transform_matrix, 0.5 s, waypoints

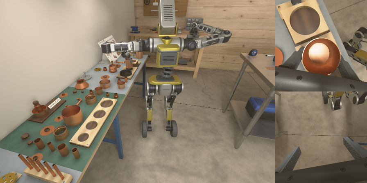R 262 -307 277, 0 0 -100, 0 100 0, 110. L 299 352 123, 26 -32 -91, -78 -62 0, 80. Base. Camera -1192 244 720, 82 1 -57, 0 -100 -2
right matrix: -1.000 0.001 0.000 0.262 0.001 1.000 0.000 -0.307 0.000 0.000 -1.000 0.277; gripper: 0.110
left matrix: 0.564 -0.783 0.262 0.299 -0.713 -0.622 -0.324 0.352 0.417 -0.004 -0.909 0.123; gripper: 0.080
base: 0.000 0.000 0.000

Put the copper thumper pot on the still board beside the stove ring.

right matrix: -1.000 0.001 0.000 0.262 0.001 1.000 0.000 -0.308 0.000 0.000 -1.000 0.277
left matrix: 0.552 -0.793 0.257 0.297 -0.723 -0.609 -0.327 0.349 0.416 -0.005 -0.909 0.110; gripper: 0.064
